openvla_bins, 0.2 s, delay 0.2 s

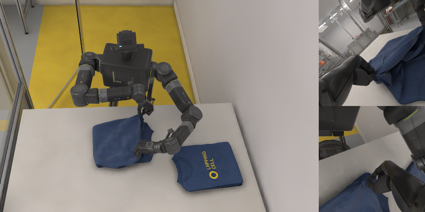R -105 49 1989, -34 74 58, 78 -11 61, 0, tips 16 39 124, 16 54 125, 7 46 63, -10 43 55, -22 42 50. L -105 246 1827, -40 54 74, 89 42 17, 0, tips 14 -43 124, 22 -51 126, 2 -49 126, -13 -47 121, -27 -49 109. Base. Camera 2465, 8 -65 -76

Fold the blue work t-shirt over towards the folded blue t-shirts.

130 136 140 128 125 124 0 128 127 129 128 129 129 128 128 128 128 128 128 128 128 128 130 136 139 127 131 133 0 128 128 128 128 128 128 128 128 128 128 128 128 128 128 128 128 128 128
